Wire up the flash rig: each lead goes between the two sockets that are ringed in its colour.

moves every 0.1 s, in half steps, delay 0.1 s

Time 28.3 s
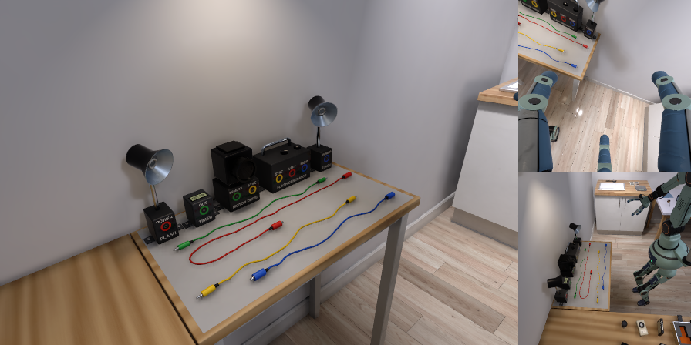C527 R644544412461567564587502550142t500418647i571541647m429541647e621456316

hold
B502502498
B507507491
B515515482
B522522474
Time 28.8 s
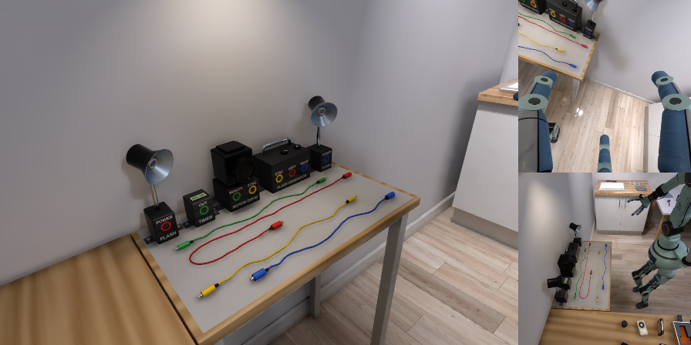C527 R643544412463566565588503548142t500418647i571541647m429541647e616456316

B528527468
B532530463
B534532460
B534532460
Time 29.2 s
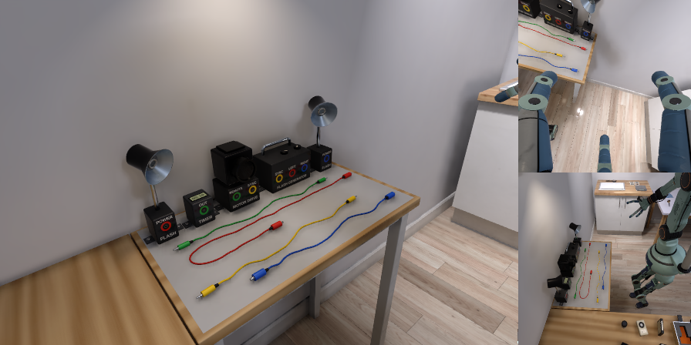C527 R633544409470566568592502538142t500418647i571541647m429541647e597456317

B532531462
B527527467
B522521473
B516515480
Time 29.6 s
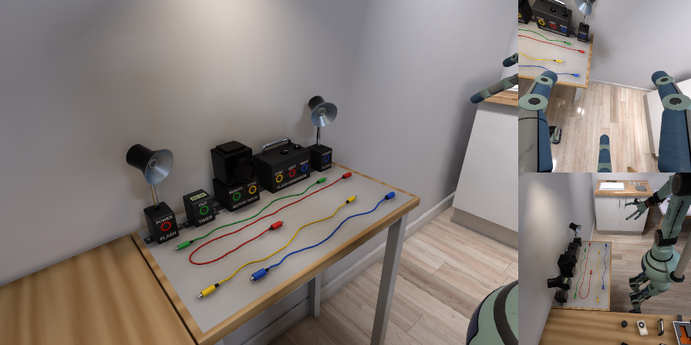C527 R624544408477567571596502529142t500418647i571541647m429541647e582456319

B509509489
hold
hold
hold
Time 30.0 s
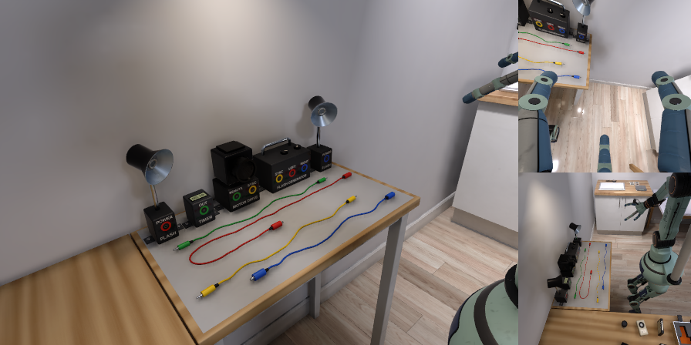C527 R623544408479567572596502527142t500418647i571541647m429541647e576456320

hold
hold
hold
hold
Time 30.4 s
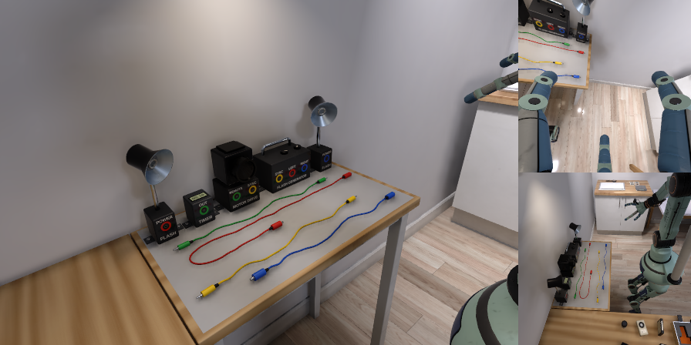C527 R623544408479567571596502527142t500418647i571541647m429541647e576456320

R497524495485496495500t500504500i496498500m504498500
R494550491469492488500t500512500i490494500m510494500
R498570490456486477500i490494500m510494500
R507576494450482466500t500510499i491495499m509495499
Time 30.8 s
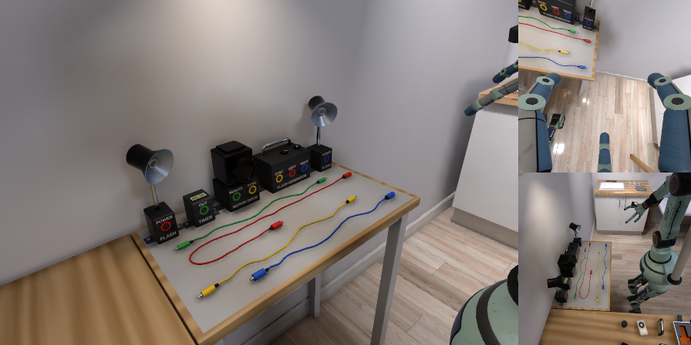C527 R622552406480578560595501530131t500426647i564537647m436537647e578456321

R516566517457478452500t500506500i491495500m509495500
R518546547473474442500t500505500i490495500m510495500
R503522581494470442500t500505500i490494500m510494500
R481504604510464449500t500507500i490494500m510494500
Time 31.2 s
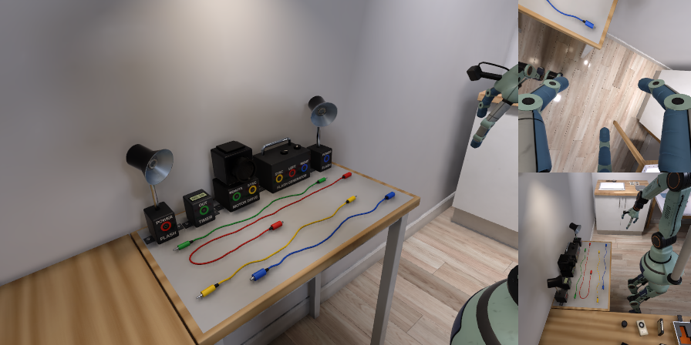C527 R625565415508593536582473551105t500436647i551530647m449530647e589455330

R456494612518462461500t500508500i490494500m510494500
R437490606523464473500t500508500i490494500m510494500
R422488594523464483500t500508500i490494500m510494500
R411488582523464491500t500508500i490494500m510494500
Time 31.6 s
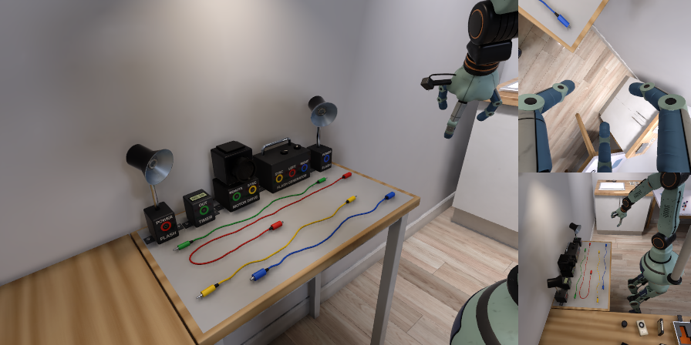C527 R615563436517585550560450563083t500445647i540523647m460523647e591455337

R403490572522466495500t500509500i489494500m511494500
R393492564520464498500t500511500i489494500m511494500
R387494553519464502500t500512500i489494500m511494500
R384496541515466505500t500512500i490494500m510494500
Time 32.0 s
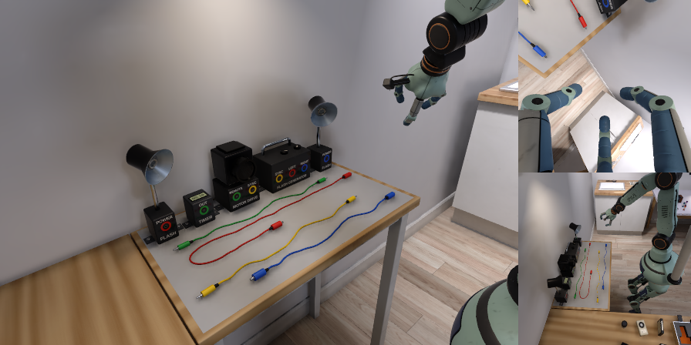C527 R590560453502575566538438569052t500459647i526515647m473515647e589457345

R380498530514466507500t500512500i495497500m505497500
R377502520510464508500t500513500i496498500m504498500
R375504510508464510500t500504500i498498499m502498499
R378506502504464511500t500508497i487492494m513492494
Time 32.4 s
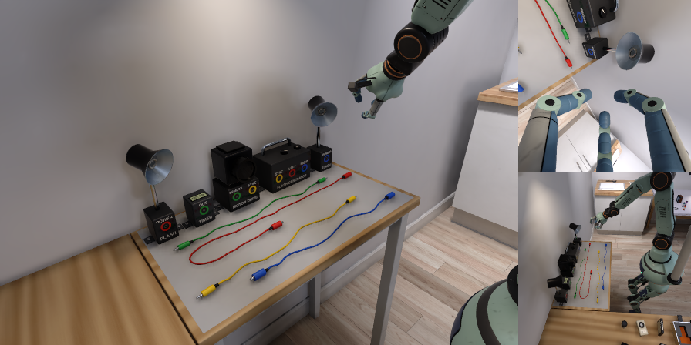C527 R562560458480569570524434571034t500472647i520512647m480512647e586459351

R380506493504464511500t500505500i499500500m501500500
R382508484503466512500t500509497i492495496m508495496
R385510478500466510500t500515494i485492491m515492491
R385512469498464511500t500499501i505503502m495503502
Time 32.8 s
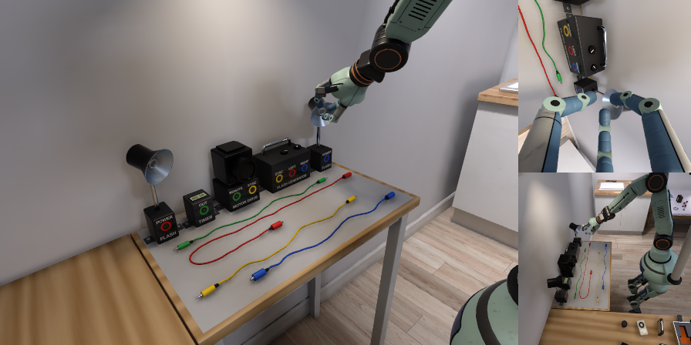C527 R535561455458565563510434575011t500483643i510506642m490506642e582461355

R387514461496464511500
R392516454494464509500i512507506m488507506
R395518447491464508500
R399520440490464508500
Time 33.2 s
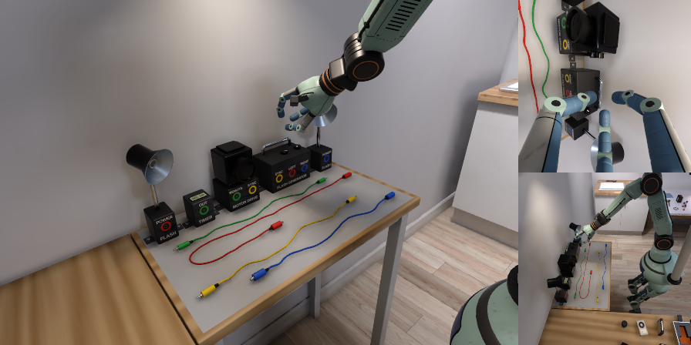C527 R509564445439564546493438578028t500477646i519511646m481511646e576464359

R404524435489464506500
R407526430489464504500
R412528423486464503500
R417532419486464503500
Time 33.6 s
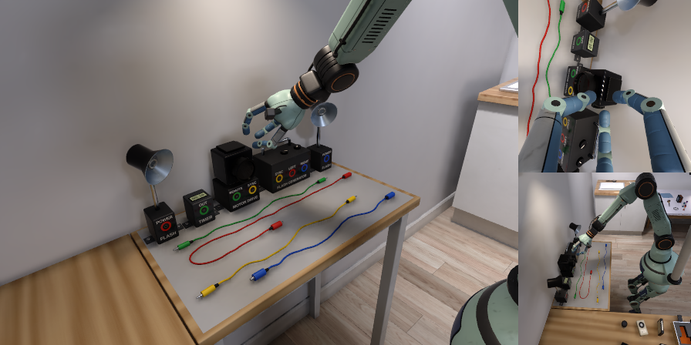C527 R490569430428565525477443579029t500477647i519511647m481511647e571467362

R425536416486464501500
R430540413484464499500
R436548411483464496500
R439558417483466496500
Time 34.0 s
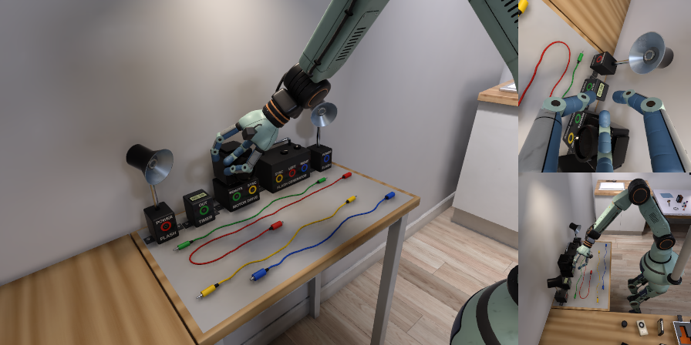C527 R472579408426567494453454575029t500477647i519511647m481511647e559474367

R442574431484468493500
R448590450486472493500
R459600488491484496500
R467602519
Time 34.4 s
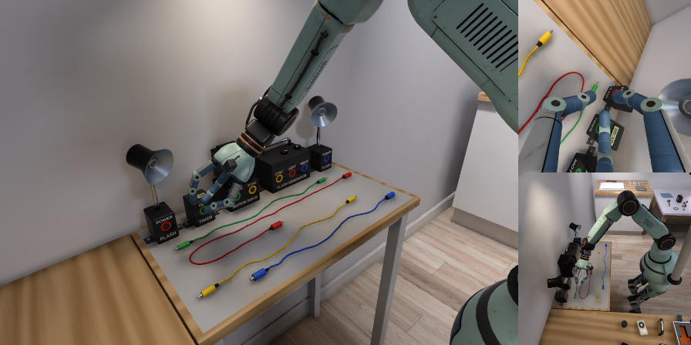C527 R461598397432569474437464568029t500477647i519511647m481511647e546489374

R480584529500498502500
R489560525
R497532515
R499510504500502500500
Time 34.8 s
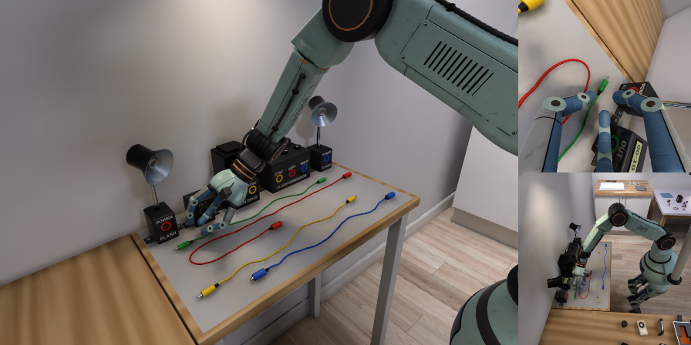C527 R458612401432568473436463568029t500477647i519511647m481511647e540501381

hold
R500498500
hold
hold
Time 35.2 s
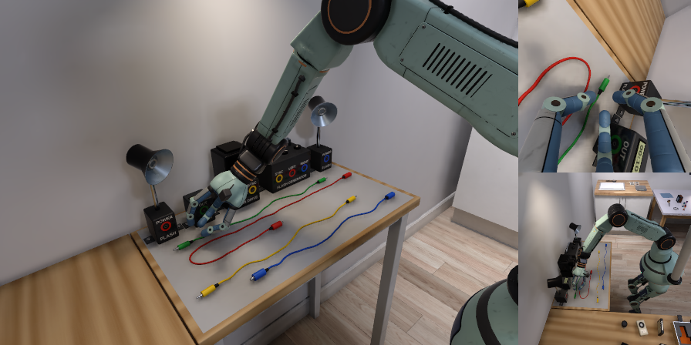C527 R458611401432568473437464568029t500477647i519511647m481511647e540501381

Rt500502500i487493497
Ri482489490
Ri482489489
Ri483490488
Ri484491486
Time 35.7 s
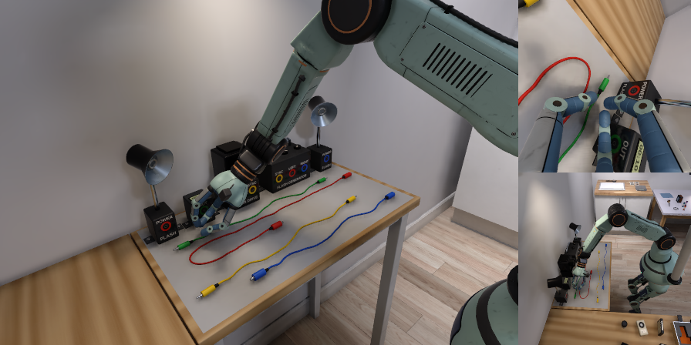C527 R458611401432568473437463568014t500479647i502501637m481511647e540501381

Ri485492485
Ri487493484
Ri492495487
Ri495497489
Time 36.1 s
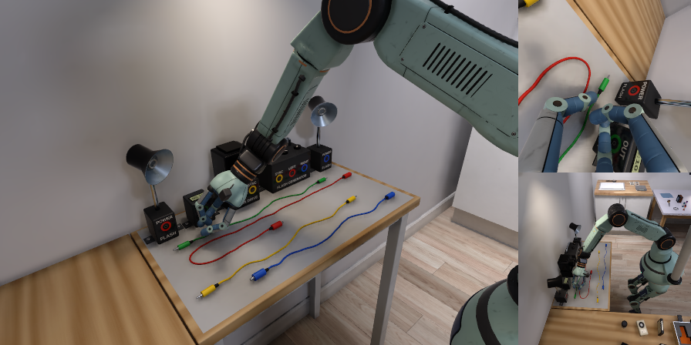C527 R458611401432568473437463568025t500479647i484491620m481511647e540501381

Ri498499491
Ri499499492
Rt500503498i500500492
Rt500505496i500500493
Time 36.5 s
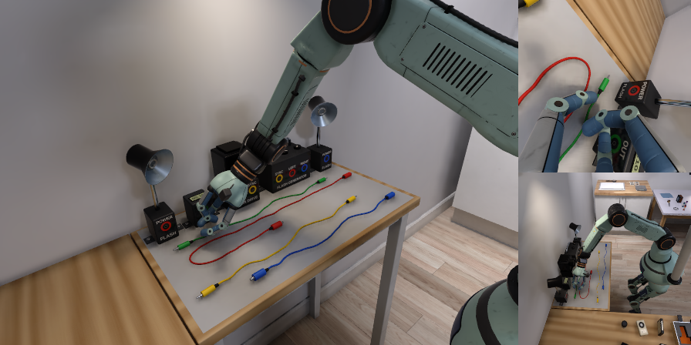C527 R458611401432568473437463568027t500479647i481489610m481511647e540501381

Rt500505496i500500492
Rt500504496i500500492
Ri501501492
hold
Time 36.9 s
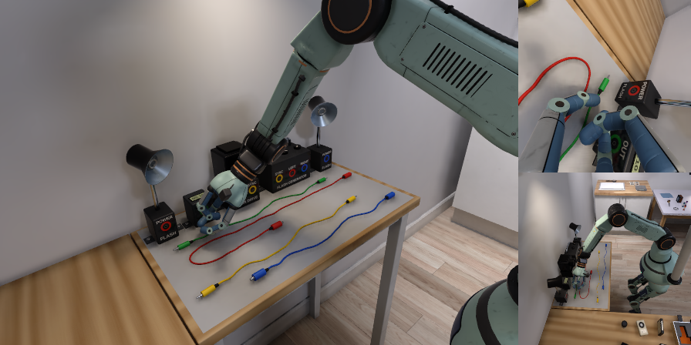C527 R458611401432568473437463568023t500485642i481489599m481511647e540501381

hold
hold
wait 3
R483510489
R465520481
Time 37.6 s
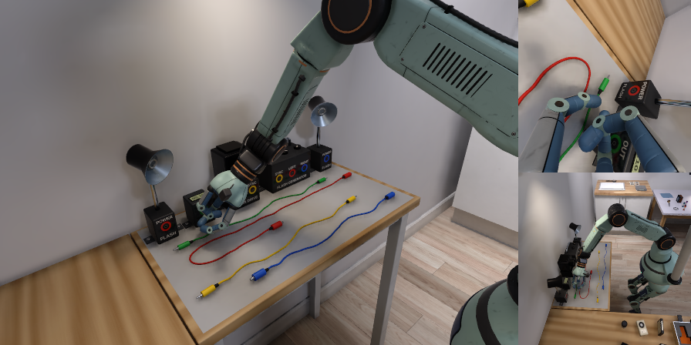C527 R458611401432568473437463568022t500486641i482490595m481511647e540501381

R458528474
R460530476
R472530484
R486528491
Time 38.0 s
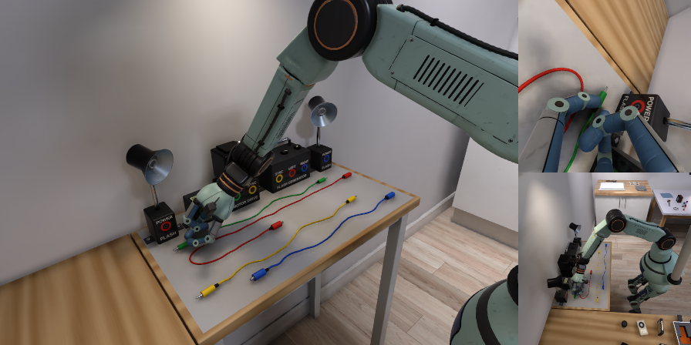C527 R449618396432568473436464568022t500486641i482490595m481511647e535506379

R495516495
Rm493499502
Rm488497503
Rm483496504
Rm500488502
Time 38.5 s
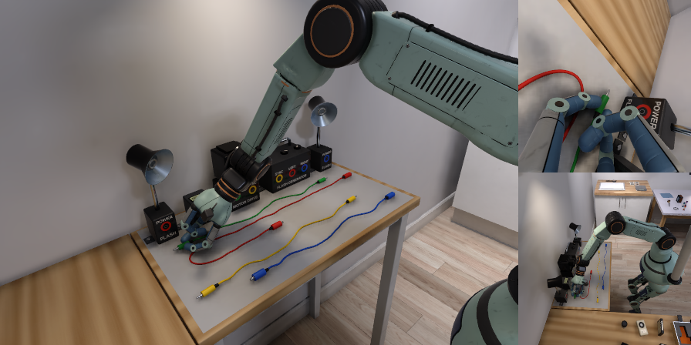C527 R448619395432568474437463568020t500486640i482490595m485513645e533509379

R500508498500500498500m510487496
hold
Rm506491496
Rt500502496m505491497
